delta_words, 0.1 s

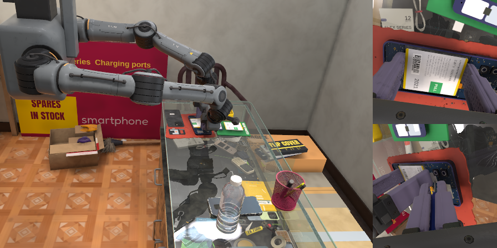R 152 719 1244, -14 75 65, 6 66 -75, 9. L 138 744 1331, 0 100 0, 21 0 -98, 78. Base. Camera 1723, 5 50 87, 100 -9 0

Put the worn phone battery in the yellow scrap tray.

R left 3 down 10 tipnear 2 close 9 L left 1 down 1 close 10
